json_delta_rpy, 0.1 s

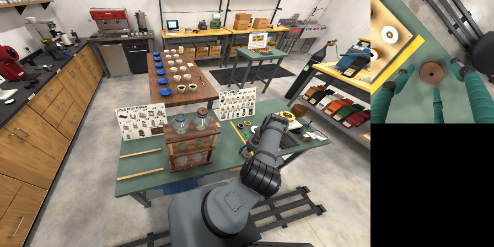R 398 -458 20, 0 0 -100, -100 1 0, 84. Base. Camera 17 151 951, 66 -16 -73, -23 -97 0

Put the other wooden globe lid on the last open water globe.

{"arm": {"grip": 0.37}}
